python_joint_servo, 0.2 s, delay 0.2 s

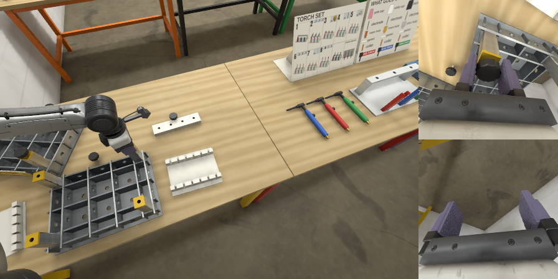R joints -32 128 14 102 119 -63 20, 480 -450 310, 0 0 -100, 0 -100 0, 94. L joints 94 79 -112 124 80 -74 9, 379 395 163, 0 0 -100, -60 -80 0, 36. Torso joints 377. Base. Head 23 60. Camera 221 26 709, 46 19 -87, 39 -92 0
right.servo_j([-0.566, 2.229, 0.249, 1.773, 2.078, -1.102, 0.349])
right.gripper.move(0.094)
left.servo_j([1.633, 1.380, -1.956, 2.160, 1.395, -1.300, 0.153])
left.gripper.move(0.036)
torso.move(0.377)
base.move(0.000, 0.000, 0.000)
head.move(0.401, 1.051)

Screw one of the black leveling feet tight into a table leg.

right.servo_j([-0.567, 2.228, 0.248, 1.773, 2.077, -1.101, 0.349])
left.servo_j([1.649, 1.381, -1.976, 2.163, 1.392, -1.292, -0.737])
left.gripper.move(0.000)
